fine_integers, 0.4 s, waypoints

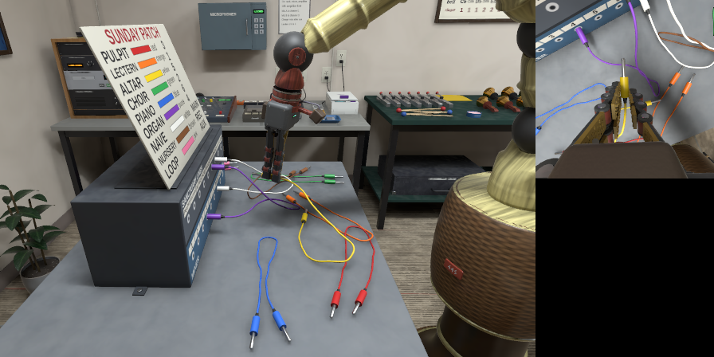R 653 -173 157, 12 -11 -99, -68 -73 1, 13. Base. Camera 894 553 494, -27 -87 -42, -95 30 -1
65323,-17311,15736,28565,-11202,2311,1251,0,0,0

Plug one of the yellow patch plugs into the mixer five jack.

71901,-21385,14364,30552,-5562,2511,4,10,-2,-1
